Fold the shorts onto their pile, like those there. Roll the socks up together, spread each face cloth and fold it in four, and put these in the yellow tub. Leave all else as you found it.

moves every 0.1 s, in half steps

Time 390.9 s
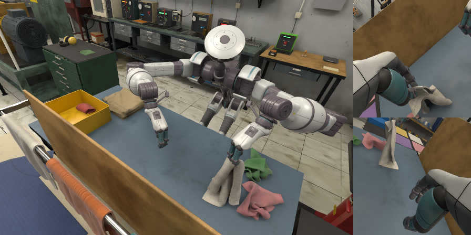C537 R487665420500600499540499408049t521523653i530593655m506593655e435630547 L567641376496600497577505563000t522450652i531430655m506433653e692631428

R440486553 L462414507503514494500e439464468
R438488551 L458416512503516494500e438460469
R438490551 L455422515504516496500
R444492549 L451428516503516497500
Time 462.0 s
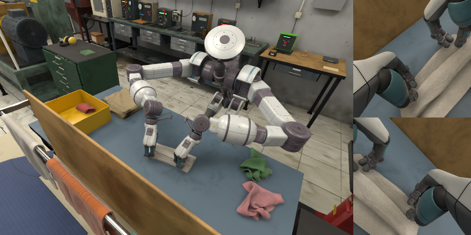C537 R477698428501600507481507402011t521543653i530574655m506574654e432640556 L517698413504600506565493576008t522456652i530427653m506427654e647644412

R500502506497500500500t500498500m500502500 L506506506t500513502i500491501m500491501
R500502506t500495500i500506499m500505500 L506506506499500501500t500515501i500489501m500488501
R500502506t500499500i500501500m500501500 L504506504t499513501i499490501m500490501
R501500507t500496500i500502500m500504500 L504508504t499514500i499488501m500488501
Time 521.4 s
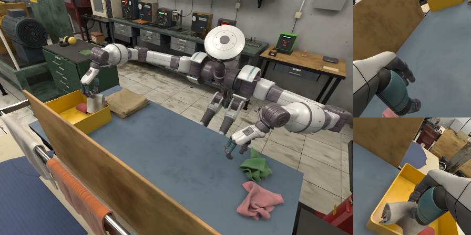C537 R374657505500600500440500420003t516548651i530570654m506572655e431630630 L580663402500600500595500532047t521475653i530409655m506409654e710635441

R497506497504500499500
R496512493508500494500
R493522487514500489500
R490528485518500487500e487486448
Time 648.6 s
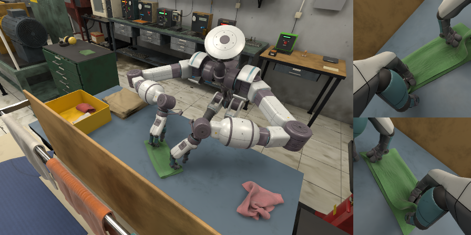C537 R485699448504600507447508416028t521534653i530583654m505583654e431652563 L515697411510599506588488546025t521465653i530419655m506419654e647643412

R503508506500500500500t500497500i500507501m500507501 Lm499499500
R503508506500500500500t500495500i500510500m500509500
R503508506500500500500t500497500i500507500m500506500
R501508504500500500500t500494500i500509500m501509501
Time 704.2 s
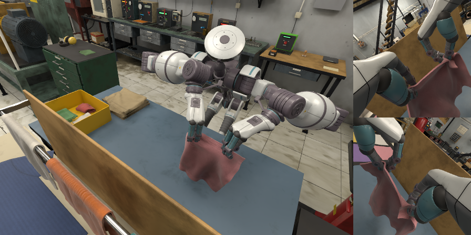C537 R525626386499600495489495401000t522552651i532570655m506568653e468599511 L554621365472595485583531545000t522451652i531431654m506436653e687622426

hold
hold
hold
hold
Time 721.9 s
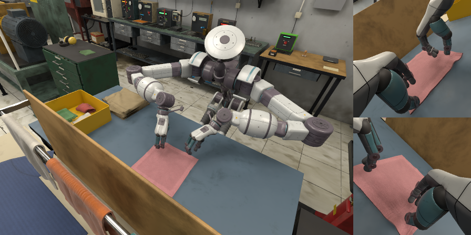C537 R490692441500600498477498403029t521533653i530582654m506584654e430645563 L531688427477596485578527556034t521469653i530415654m506415654e677641421

R509476525494518503500t500496500i500505500m500503500 L497484480515482481500t500504500i500496500m500496500
R507480527494520503500t500494500i500506500m500505500 L497488480515482481500t500502500i500498500m500499500
R506486523494516503500 L498494482511484483500t500503500i500497500m500498500
R504490516496512501500 L497496486508488486500
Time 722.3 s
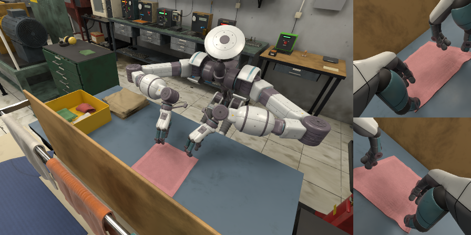C537 R492687445497600493464493407041t521528653i530589654m506589654e429643565 L532686424490599493573512567040t521472653i530412654m506412654e669638418

R503496508 L499498493504492493500
L499498499
hold
hold
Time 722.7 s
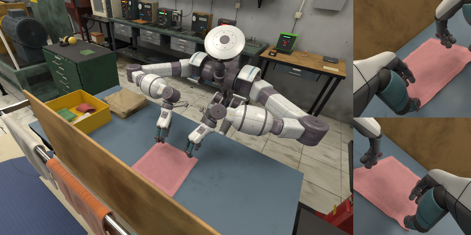C537 R492687446497600493462492408043t521527653i530590655m506589654e429643565 L531685423494600495571508570042t521473653i530411654m506411654e667637417

hold
R500510503 L497510500e494496500
R500520506 L496520501501498499500t500501500m500499500
R501532507 L494530503
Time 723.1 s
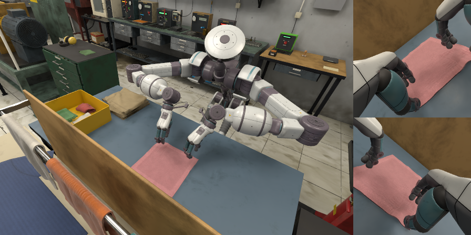C537 R492689447497600493462492408043t521527653i530590655m506589654e429643566 L531688423494600495571508570042t521473653i530411654m506411654e666636417

R501536507501502499500t500499500m500501500 L493538504503498497500i500499500
R500538506 L492538503
R499536504 L493536501
R500532503e500510503 L497532500
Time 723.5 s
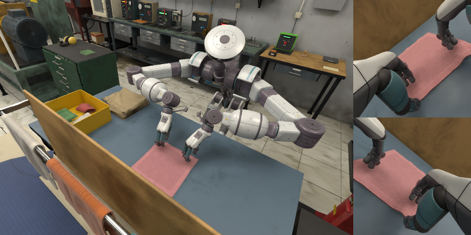C537 R492697448498600493461493408044t521526653i530590655m506590655e429648567 L529695424495600496570506571043t521474653i530410655m506410654e664640416

R500526500 L500528500
R500520500 L500520500e497506500
R500516500 L500516500e500502500
R500510500 L500510500
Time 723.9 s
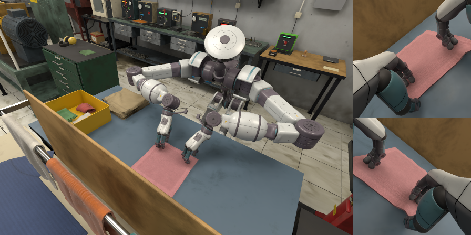C537 R492700448498600493461493408043t521526653i530590655m506590655e429649567 L529699423495600496570506571043t521474653i530410654m506410654e664642416

R499512499 L500510500
Rt500500501 Lt501500501i500501500
Lt501501501
hold
R499512499t501499500 Lm501500501
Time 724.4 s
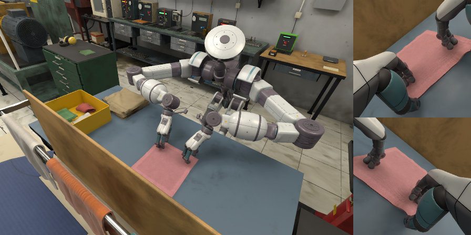C537 R492700448498600494461494408043t521527653i530590655m506590655e429649567 L530698424495600496570506571042t521473653i530410654m506410654e663642416

hold
Rt501501500 L500512500497500503500t501500500
R500512503497500503500t501505500i500497500m500498500 L503512503494500506500t501496500i500503500m500501500
R501514504t501512498i500493499m500496499 L504514504494500506500t501490499i500506499m500503499
Rt502520495i500488497m500493498 L503516503t502483497i500511498m500506498
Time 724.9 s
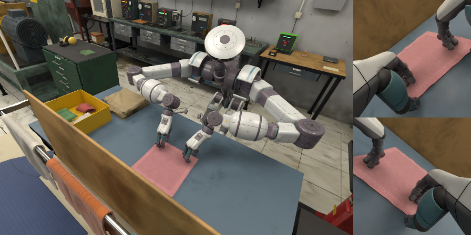C537 R493700449497600493462493408037t521530653i530586654m506588654e429649567 L530698424493600494570509571037t520470653i530414654m506411655e665642416

R499514501t502520495i500488497m500493498 L501516499t503474493i500516496m500510497
Rt502520494i500487497m500492498 L501514499497498503500t503477493i500514496m500509497
R501506504499500501500t501514496i499490498m500494499 L503508503t502486496i500510498m500507499
R503504506t501507499m500495500 Lt500496500i500504500
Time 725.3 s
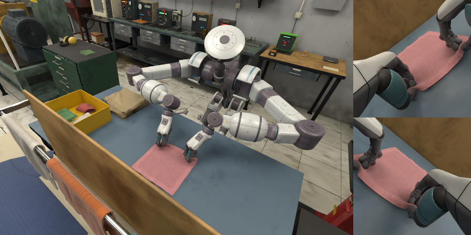C537 R493701449496600492462491408004t523552647i530574651m506579651e429650568 L530700424492599493570511571005t523449648i530427651m506421651e666643417

R503504506t500506499m500496500 L504506504i500505500
R501506504500500500500t500503500i500495499m500497501 L504506504499500499500i500504499m500503500
R501506504 L504506504t500498500i500504499
R501506507500500500500t500501501i500495500 L504508504499500501500t499500501i500503500m500502501
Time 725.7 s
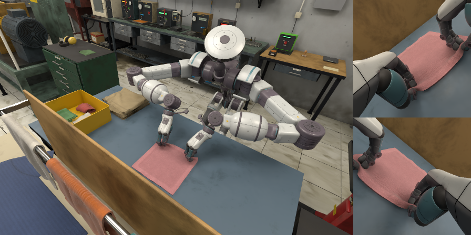C537 R493701450496600491462490408003t523552649i529574652m506577652e429650569 L531699425492599492570512571004t523449649i530427652m506423652e666643417

R501506507499500499500t500502500i500494499m500497500 L506508506t500498500i500504499m500503500
R503508506497500500500 L506508506499500501500i500505499
R503508506t500506499i500492498m500496500 L506508506499500501500t500493498i500508498m500505499
R501508507499500501500 L506508503499500501500
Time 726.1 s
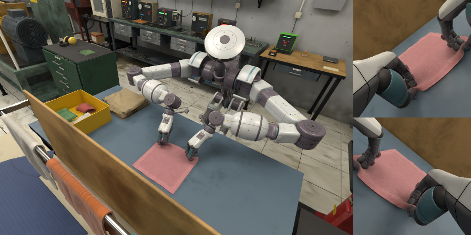C537 R494701451496599489462488408002t523552650i529574653m506575653e429651570 L532699426489599490569514571003t523449650i530427653m506425653e668644417

R501508507t500505499 L506508503
R501508504t500504499m500497500 L504508501500500500500t500494498
Rt500505498 Lt500492498i499509498m500504499
Rt501513495i500486495m500494498 Lt501484494i499514495m500507498
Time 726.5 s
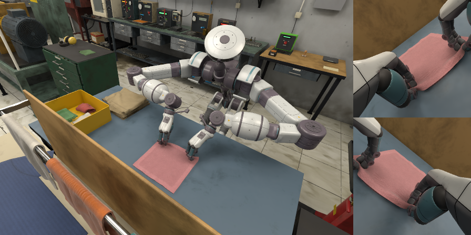C537 R494701452495599488462487408001t523552650i529574654m506573653e429651570 L532699427488599489569516570002t523449650i530427654m506426653e669644418

Rt501516493i500484494m500493497 Lt501483493i499515494m500508497
Rt501517493i500483494 Lt501482492i500516494m500508497
Rt501517493m501494498
Rt501518493
Ri499483493m500495498 Lt501481492m500508497
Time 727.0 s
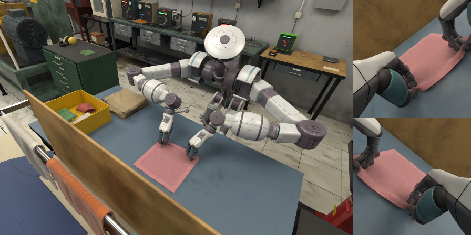C537 R494701452495599488462487408000t524553650i530573654m506569652e429651571 L533699427488599489569516570001t524449650i531427654m506427653e669644418

Rt501519492i499482493m500495498 Li499517494
hold
L500510500
hold
Lm501508497
R499506499 L500508500
R499502499 L500504500t501480492
R499494499 L500496500m500508497
R499484499 L500486500e499484499
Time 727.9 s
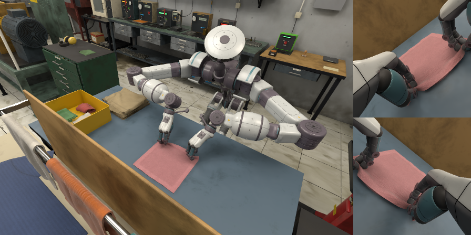C537 R494700452495599489462488408000t524553650i531573654m506569652e429651570 L533698427489599490569515571001t524449651i531428654m506428654e669644418

R499472499e500476494 L499472499i498518493
R499460496m500495498 L497460497m500508496
R497450494 L497452494t501479491i499518493
R496444490 L494446489
